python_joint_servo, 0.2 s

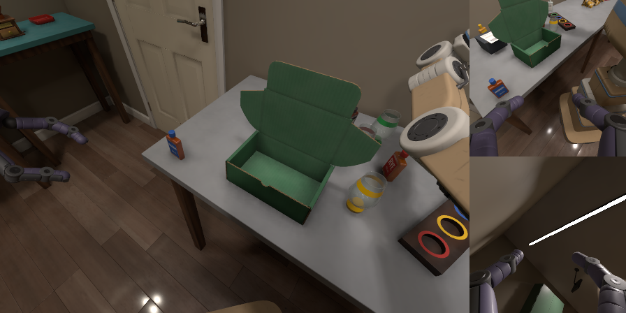R joints 67 20 42 39 1 85 -59, 397 -645 1334, -40 -33 86, 6 92 38, 68, tips 0 -43 146, 0 42 147. L joints 97 57 -78 92 -70 46 138, 402 213 1080, -6 -80 -60, -100 7 1, 68, tips 0 42 147, 0 -42 147. Torso joints 488. Base. Head -11 48. Camera 101 -15 1356, 66 -13 -74, -20 -98 0
right.servo_j([1.166, 0.349, 0.734, 0.684, 0.012, 1.485, -1.035])
right.gripper.move(0.068)
right.move_thumb(0.000, -0.043, 0.146)
right.move_index(0.000, 0.042, 0.147)
left.servo_j([1.685, 0.995, -1.356, 1.611, -1.229, 0.804, 2.407])
left.gripper.move(0.068)
left.move_thumb(0.000, 0.042, 0.147)
left.move_index(0.000, -0.042, 0.147)
torso.move(0.488)
base.move(0.000, 0.000, 0.000)
head.move(-0.197, 0.832)

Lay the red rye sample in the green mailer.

right.servo_j([1.074, 0.456, 0.587, 0.635, -0.037, 1.553, -0.980])
right.move_thumb(0.000, -0.042, 0.146)
left.servo_j([1.685, 0.996, -1.355, 1.613, -1.229, 0.804, 2.408])
